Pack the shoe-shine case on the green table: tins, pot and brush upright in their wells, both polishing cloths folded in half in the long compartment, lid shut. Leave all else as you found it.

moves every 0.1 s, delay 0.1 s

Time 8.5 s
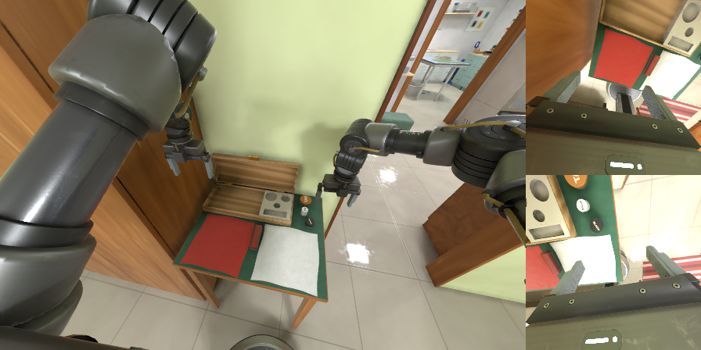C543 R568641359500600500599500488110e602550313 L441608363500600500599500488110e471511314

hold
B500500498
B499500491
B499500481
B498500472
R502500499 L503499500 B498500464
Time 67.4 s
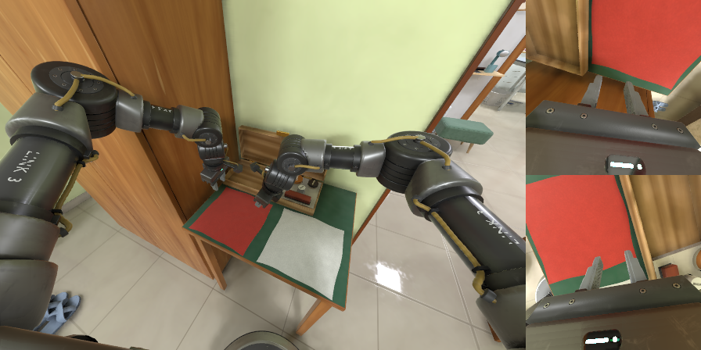C543 R497638359472590534549483585040e573561321 L455634377490596524457518412040e418537331

R485531473488497506500e498524499 L487539477488500506500e504532507
R489530476489499506500 L489532476489500505500e502526505
R493517485 L493517486e503515503
R498505495 L498504495498500501500
hold
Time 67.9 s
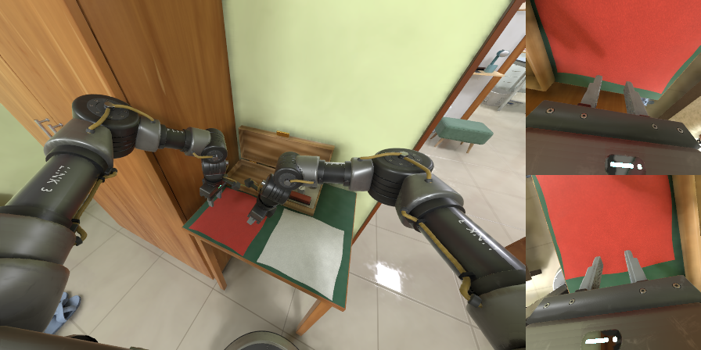C543 R490650349464592518544500590040e572571320 L450650369482598509456500410040e420549333

L500499499
R500501500 L500502500
R500511500 L499512498500499500500
R499521499500499500500 L499522496500498500500
R499525498500498500500 L499526496
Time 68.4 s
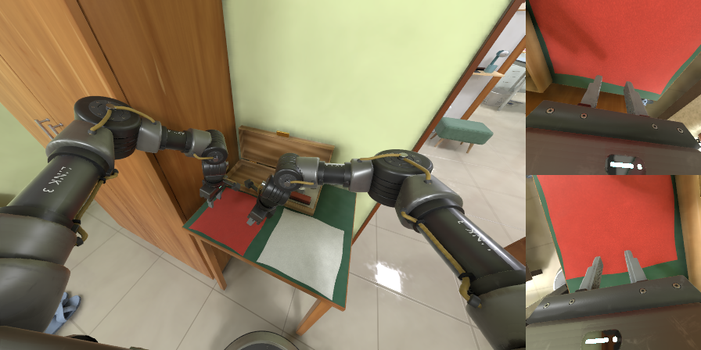C543 R490651349464591518544500590040e572572320 L450652368482598509456500410040e420550334

R500522499 L500524497500499500500
R500514499500499500500 L500515498
R500506500500500500491 L500506499500500500491
R501503499 L499503500500500500500
R501503499499500500490 L499503500500500500490
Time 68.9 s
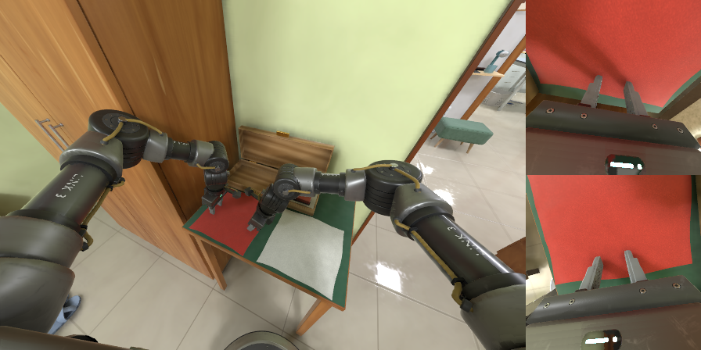C543 R490660348463591517542500591040e571578320 L449660367482598509458500409038e420557335

R502503500499500500490 L498503501500500500490
R503503500500500499490 L498503501500500500490
R503503499500500499490 L498503501500500500490
L497503501
R502503500499500500497
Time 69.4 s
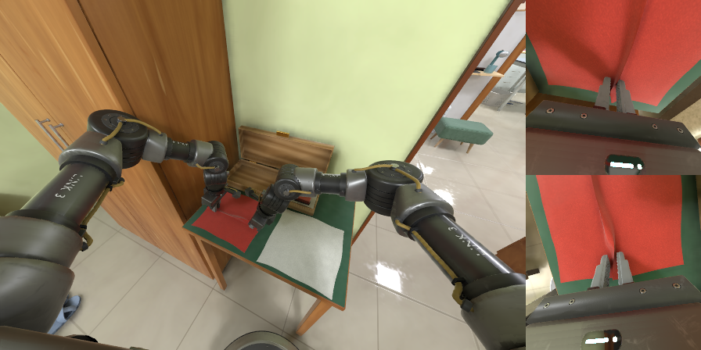C543 R490660348463591518542500591014e572578320 L449660367482598509457500409012e420557335

R502503500499500499493 L498503501500500501494
R502503500499500499494 L498503501500500501494
hold
hold
hold
hold
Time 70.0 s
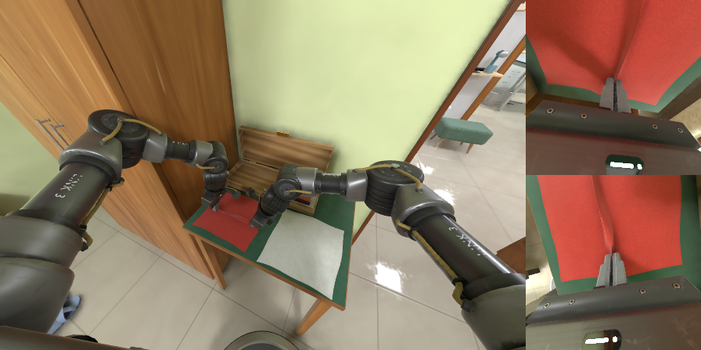C543 R490660348463591517542500591002e572578320 L449660367482598509457500410003e420557335

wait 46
R502485501505500497500 L500485503505499498500e486495497
R503468503509500495500 L500467505510499495500e472485493
R503453506513500494500 L500452507513500494495e468473490
R504451506513500493500 L502449507513500494500
R507451513513500493500e493457502 L506450514514500494500e486481493
